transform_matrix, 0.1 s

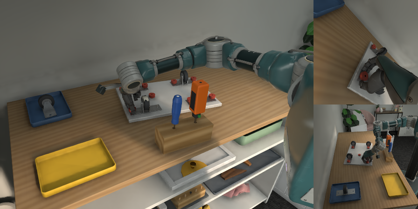R 608 -255 37, -16 -13 -98, 66 -75 0, 32, tips 16 23 124, 24 70 125, 6 70 125, -9 40 65, -21 39 59. Base. Camera 232 443 557, 30 -79 -54, -93 -37 3
matrix: 0.738 0.656 -0.158 0.608 0.643 -0.755 -0.131 -0.255 -0.206 -0.005 -0.979 0.037; gripper: 0.032; thumb: 0.016 0.023 0.124; index: 0.024 0.070 0.125; middle: 0.006 0.070 0.125; ring: -0.009 0.040 0.065; little: -0.021 0.039 0.059
base: 0.000 0.000 0.000

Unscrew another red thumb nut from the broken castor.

matrix: 0.934 0.293 -0.206 0.609 0.286 -0.956 -0.060 -0.254 -0.215 -0.003 -0.977 0.037; gripper: 0.025; thumb: 0.015 0.027 0.124; index: 0.024 0.065 0.125; middle: 0.007 0.065 0.125
